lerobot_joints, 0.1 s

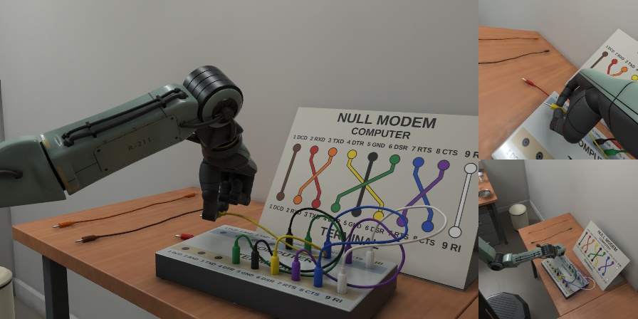R joints 75 18 94 31 -86 -38, 342 -498 81, 9 9 -99, 87 -50 4, 0, tips 23 44 128, 25 67 130, 8 53 76, -13 50 68. Torso joints 695. Base. Camera -465 -399 326, 97 -17 -17, -17 -99 0
{"j1.pos": 75.3, "j2.pos": 17.6, "j3.pos": 93.8, "j4.pos": 31.3, "j5.pos": -86.2, "j6.pos": -38.0, "grip.pos": 0, "thumb_x.pos": 22.6, "thumb_y.pos": 43.6, "thumb_z.pos": 127.8, "index_x.pos": 24.9, "index_y.pos": 66.9, "index_z.pos": 130.5, "middle_x.pos": 8.1, "middle_y.pos": 53.1, "middle_z.pos": 76.5, "ring_x.pos": -13.3, "ring_y.pos": 50.5, "ring_z.pos": 68.0, "t1.pos": 694.6, "forward.pos": 0.0, "left.pos": 0.0, "turn_left.pos": 0.0}

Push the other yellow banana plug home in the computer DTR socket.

{"j1.pos": 74.9, "j2.pos": 15.9, "j3.pos": 100.4, "j4.pos": 26.3, "j5.pos": -84.1, "j6.pos": -44.0, "grip.pos": 0, "thumb_x.pos": 24.8, "thumb_y.pos": 58.6, "thumb_z.pos": 120.0, "index_x.pos": 27.4, "index_y.pos": 52.7, "index_z.pos": 122.1, "middle_x.pos": 8.1, "middle_y.pos": 53.1, "middle_z.pos": 76.4, "ring_x.pos": -13.3, "ring_y.pos": 52.3, "ring_z.pos": 67.5, "t1.pos": 694.6, "forward.pos": -0.1, "left.pos": 0.0, "turn_left.pos": 0.0}
